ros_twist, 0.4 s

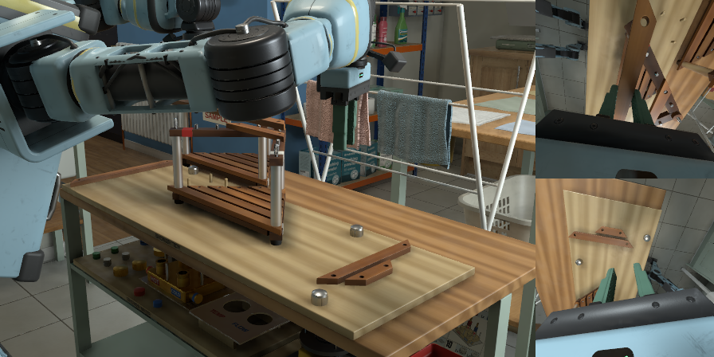R 440 -456 269, 0 0 -100, -91 -41 0, 31. L 466 -14 265, 0 -1 -100, 100 2 0, 25. Base. Camera -312 -1144 510, 62 73 -29, 76 -65 0

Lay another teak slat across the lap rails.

right_twist: {linear: {x: 0.000, y: 0.000, z: 0.000}, angular: {x: 0.00, y: 0.00, z: 0.00}}
right_gripper: {position: 0.031}
left_twist: {linear: {x: 0.027, y: 0.001, z: -0.036}, angular: {x: 0.00, y: 0.00, z: 0.00}}
left_gripper: {position: 0.000}
cmd_vel: {linear: {x: 0.000, y: 0.000}, angular: {z: 0.000}}
